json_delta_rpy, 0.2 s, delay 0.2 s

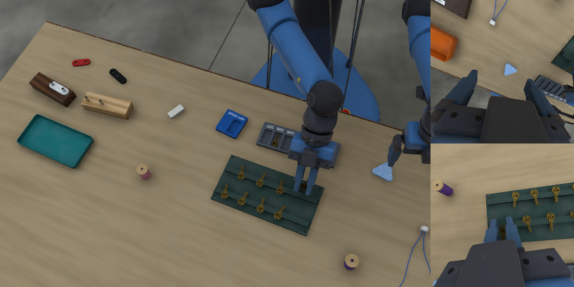R 644 -24 58, 59 -13 -80, -23 -97 -1, 17. L 606 205 159, 0 0 -100, 0 -100 0, 94. Camera 1061 -66 1083, -44 -16 -88, -13 99 -11

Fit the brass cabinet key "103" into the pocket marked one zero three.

{"right": {"position": {"x": -38.7, "y": 1.4, "z": -4.4}, "rotation": {"roll": -1.0, "pitch": -3.7, "yaw": 3.6}, "grip": 0.16}}
